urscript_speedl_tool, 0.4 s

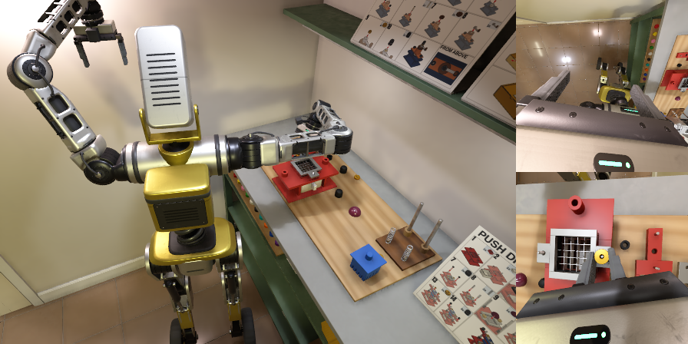R 181 852 1085, -39 86 -32, -63 0 78, 23. L -494 420 1014, 0 100 0, 99 0 16, 110. Base. Camera 987, 0 66 75, 100 0 0

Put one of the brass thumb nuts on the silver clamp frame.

speedl(in_tool([-0.001, 0.001, 0.000, 0.00, 0.00, 0.00]), a=5) # right
rq_move(167) # right
speedl(in_tool([0.000, 0.000, 0.000, 0.00, 0.00, 0.00]), a=5) # left
rq_move(0) # left
set_base([0.000, 0.000, 0.000])
